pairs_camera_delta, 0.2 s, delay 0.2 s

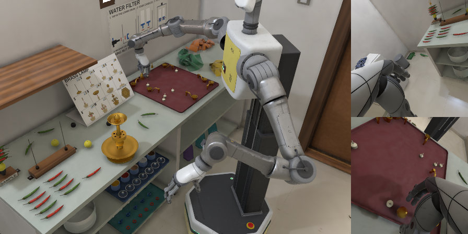R -233 -322 2295, -29 58 76, 64 71 -30, 52, tips 13 16 134, 25 86 135, 6 85 135, -11 43 71. L 29 283 1235, -2 80 60, 95 -17 27, 104, tips 9 10 133, 25 -112 135, 7 -113 135, -11 -113 131. Base. Camera 1189, 2 -80 -60

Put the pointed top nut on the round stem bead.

R: position x=-3 y=+27 z=+22 rotation rx=+0.2 ry=-0.1 rz=+0.0 grip=-14 thumb thumb_x=+1 thumb_y=+5 thumb_z=+0 index index_x=+0 index_y=-8 index_z=+0 middle middle_x=+0 middle_y=-8 middle_z=+0 ring ring_x=+0 ring_y=+0 ring_z=+0 | L: position x=+0 y=+0 z=+0 rotation rx=+0.1 ry=+0.0 rz=+0.0 | base forward=+0 left=+0 turn_left=+0.0
